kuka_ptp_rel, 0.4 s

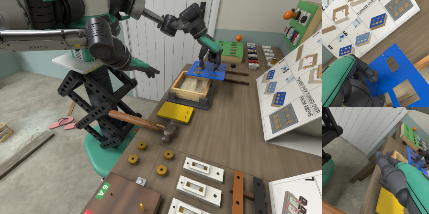R joints 79 85 -77 127 117 -60 -56, 354 -197 912, 0 5 -100, 2 100 5, 21, tips 56 104 74, 27 142 99, 5 137 116, -15 131 110, -40 123 85. L joints 63 31 -56 106 32 -90 56, 557 75 902, 0 0 -100, -100 0 0, 16, tips 15 -25 124, 15 -68 125, 6 -45 63, -10 -43 56, -22 -42 51. Torso joints 223. Base. Camera 615 -569 1185, -32 72 -62, 92 39 -2

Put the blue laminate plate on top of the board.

R: PTP_REL {A1 -0.01, A2 -0.06, A3 -0.01, A4 0.00, A5 -0.06, A6 0.01, A7 0.06}
L: PTP_REL {A1 -1.40, A2 -5.08, A3 -3.71, A4 3.82, A5 -4.47, A6 -5.18, A7 5.78}
L: GRIP(1.4)
